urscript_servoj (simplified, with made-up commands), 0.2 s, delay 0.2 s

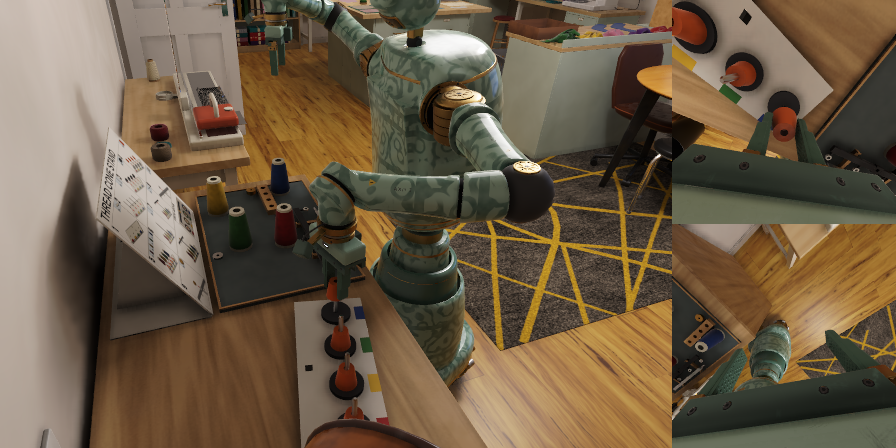R joints 164 76 -126 117 -118 138 -172, 360 -385 295, 0 0 -100, -34 -94 0, 110. L joints 91 85 -86 115 120 -104 82, 398 435 91, 0 0 -100, 35 -94 0, 32. Torso joints 286. Base. Camera 581 1083 666, -23 -81 -54, -96 26 1
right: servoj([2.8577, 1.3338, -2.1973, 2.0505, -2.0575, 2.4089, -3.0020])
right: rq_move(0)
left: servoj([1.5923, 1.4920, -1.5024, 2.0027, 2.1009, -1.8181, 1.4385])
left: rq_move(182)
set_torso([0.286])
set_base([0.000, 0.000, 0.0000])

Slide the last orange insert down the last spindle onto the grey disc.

left: servoj([1.5067, 1.4826, -1.5397, 1.9939, 1.9633, -1.6641, 1.3805])
left: rq_move(205)
set_base([0.000, 0.000, 0.0001])
